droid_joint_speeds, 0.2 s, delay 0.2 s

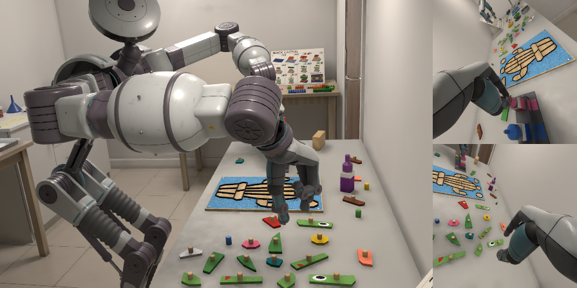R joints 134 73 -100 62 126 -76 -66, 742 -675 194, 0 0 -100, 62 78 0, 25, tips 21 26 154, 23 89 155, 9 54 93. L joints 144 48 -118 120 85 -32 -2, 669 56 126, 20 2 -98, -29 95 -4, 0, tips 25 -49 149, 27 -68 153, 9 -55 82. Torso joints 344. Base. Camera 766 -1417 557, -21 93 -29, 98 20 -8

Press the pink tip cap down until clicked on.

[0.00, 0.00, 0.00, 0.00, 0.00, 0.00, 0.00, 0.79, 0.000, 0.000, 0.000, 0.000, 0.000, 0.000, 0.000, 0.000, 0.000, 0.03, 0.01, 0.02, 0.00, 0.06, -0.03, -0.03, 0.87, 0.003, -0.023, 0.002, -0.005, 0.011, -0.001, 0.000, -0.002, 0.005, 0.000, 0.000, 0.000, 0.00]
